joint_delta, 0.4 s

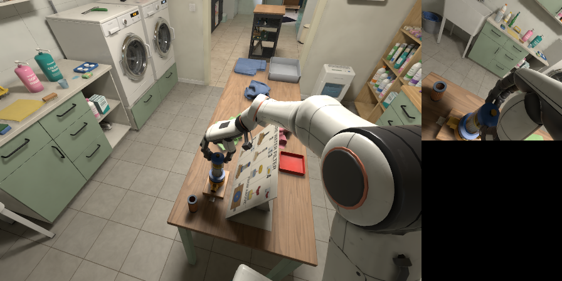R joints -32 21 101 30 59 -108, 474 411 204, -1 0 -100, -11 99 0, 46, tips 20 32 176, 34 99 178, 9 100 177, -15 61 79, -31 59 72. Torso joints 568. Camera 13 196 817, 62 33 -71, 47 -88 0

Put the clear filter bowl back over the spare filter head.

R458416619555240832485t504531492i498483496m500485495r500501500l501499500
